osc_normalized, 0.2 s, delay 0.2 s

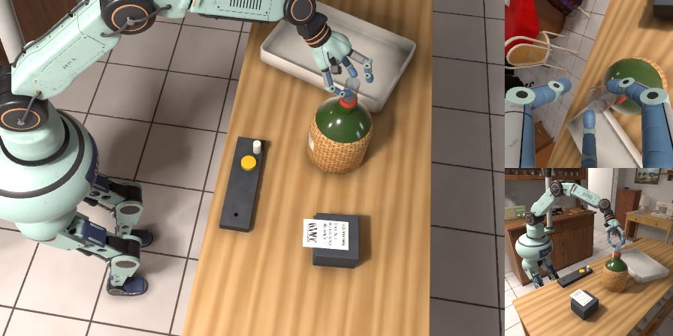R 750 5 334, 61 -26 -75, -67 33 -66, 52, tips 0 -34 146, 28 18 146, -29 18 146. Base. Camera 429 -792 1381, 5 49 -87, 100 -9 0

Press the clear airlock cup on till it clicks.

[-0.010, 0.003, 0.009, 0.000, 0.000, 0.000, 0.38, 0.000, 0.013, 0.000, -0.009, -0.008, -0.001, 0.003, -0.009, 0.000, 0.000, 0.000, 0.000]
